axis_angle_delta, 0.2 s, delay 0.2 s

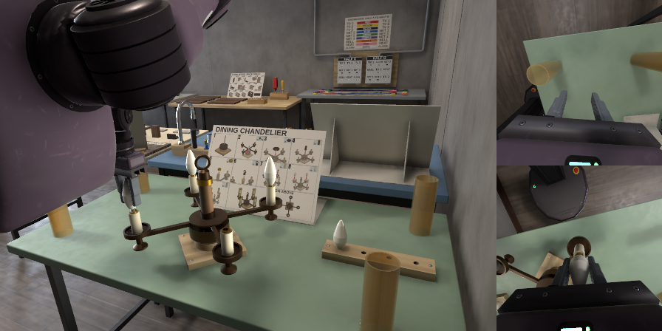R 354 93 971, 1 -1 -100, 20 98 -1, 33. L 510 405 1018, 0 0 -100, 96 -26 0, 46. Base. Camera -231 -474 1308, 87 36 -33, 37 -93 -5

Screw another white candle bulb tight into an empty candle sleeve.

right position: 0.1 -0.1 0.0; rotation: 0.05 0.03 -1.00 6.1; gripper: 2.5
left position: 0.0 0.0 0.0
base: 0.0 0.0 0.0
